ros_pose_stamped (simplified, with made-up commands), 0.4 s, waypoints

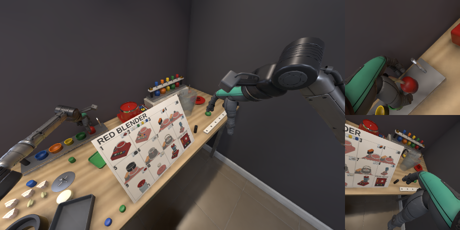R 397 -154 328, -1 1 -100, 97 26 -1, 96, tips 15 -12 123, 23 106 124, 6 106 125, -10 40 66, -21 39 60. L 620 518 67, 1 0 -100, -84 -54 0, 55, tips 15 -12 124, 24 -82 125, 6 -82 126, -10 -40 65, -22 -39 59. Base. Head 0 36. Camera 109 0 575, 78 0 -63, 0 -100 0
right_pose: {position: {x: 0.3965, y: -0.1536, z: 0.3283}, orientation: {x: -0.610, y: -0.792, z: 0.000, w: 0.005}}
right_gripper: {position: 0.0960}
right_thumb: {thumb_x: 0.0151, thumb_y: -0.0123, thumb_z: 0.1230}
right_index: {index_x: 0.0233, index_y: 0.1055, index_z: 0.1243}
right_middle: {middle_x: 0.0062, middle_y: 0.1063, middle_z: 0.1253}
right_ring: {ring_x: -0.0097, ring_y: 0.0398, ring_z: 0.0663}
right_little: {little_x: -0.0215, little_y: 0.0389, little_z: 0.0599}
left_pose: {position: {x: 0.6195, y: 0.5179, z: 0.0673}, orientation: {x: -0.877, y: 0.481, z: -0.003, w: 0.000}}
left_gripper: {position: 0.0553}
left_thumb: {thumb_x: 0.0150, thumb_y: -0.0117, thumb_z: 0.1239}
left_index: {index_x: 0.0236, index_y: -0.0816, index_z: 0.1253}
left_middle: {middle_x: 0.0065, middle_y: -0.0823, middle_z: 0.1258}
left_ring: {ring_x: -0.0099, ring_y: -0.0400, ring_z: 0.0652}
left_little: {little_x: -0.0219, little_y: -0.0395, little_z: 0.0590}
base: {forward: 0.0000, left: 0.0000, turn_left: 0.000}
head: {pan: 0.000, tilt: 0.629}

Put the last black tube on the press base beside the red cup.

right_pose: {position: {x: 0.3963, y: -0.1536, z: 0.3284}, orientation: {x: -0.610, y: -0.792, z: -0.001, w: 0.005}}
right_thumb: {thumb_x: 0.0149, thumb_y: -0.0120, thumb_z: 0.1231}
right_index: {index_x: 0.0231, index_y: 0.1056, index_z: 0.1243}
right_middle: {middle_x: 0.0059, middle_y: 0.1063, middle_z: 0.1253}
right_ring: {ring_x: -0.0098, ring_y: 0.0398, ring_z: 0.0661}
right_little: {little_x: -0.0213, little_y: 0.0389, little_z: 0.0599}
left_pose: {position: {x: 0.6189, y: 0.5179, z: 0.1411}, orientation: {x: -0.877, y: 0.481, z: -0.003, w: 0.000}}
left_gripper: {position: 0.0559}
left_thumb: {thumb_x: 0.0152, thumb_y: -0.0116, thumb_z: 0.1239}
left_index: {index_x: 0.0236, index_y: -0.0818, index_z: 0.1253}
left_middle: {middle_x: 0.0064, middle_y: -0.0825, middle_z: 0.1259}
left_ring: {ring_x: -0.0099, ring_y: -0.0400, ring_z: 0.0662}
left_little: {little_x: -0.0218, little_y: -0.0395, little_z: 0.0591}
base: {forward: 0.0001, left: 0.0000, turn_left: 0.000}
head: {pan: -0.003, tilt: 0.626}
